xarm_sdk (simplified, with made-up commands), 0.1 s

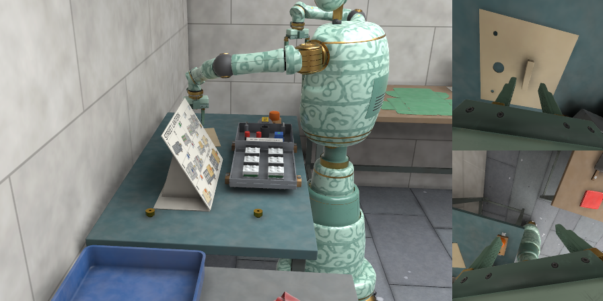R 420 -398 309, 1 0 -100, -50 -87 -1, 110. L 570 261 77, 0 0 -100, -72 -69 0, 46. Base. Camera -706 1839 792, 53 -75 -39, -82 -58 0
right.set_servo_cartesian([419.8, -398.0, 308.8, -179.6, -0.3, -30.0])
right.set_gripper_position(850)
left.set_servo_cartesian([570.3, 260.6, 77.0, 179.8, 0.2, -46.4])
left.set_gripper_position(358)
base.move(0.0, 0.0, 0.0)

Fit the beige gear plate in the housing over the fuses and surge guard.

right.set_servo_cartesian([419.4, -398.3, 308.9, -179.6, -0.4, -30.0])
left.set_servo_cartesian([569.9, 260.0, 69.5, 179.9, 0.2, -46.4])
base.move(-0.1, 0.0, 0.0)
